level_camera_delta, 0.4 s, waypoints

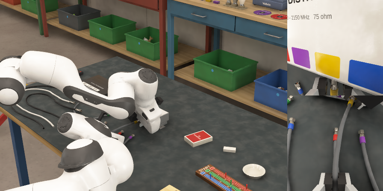R -169 932 1572, 41 60 68, 86 0 -52, 6. L -50 930 1689, -15 89 44, 59 44 -68, 21. Camera 968, -1 44 90, 100 3 0

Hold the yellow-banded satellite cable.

R500500500500501500497 L500500502500500501506
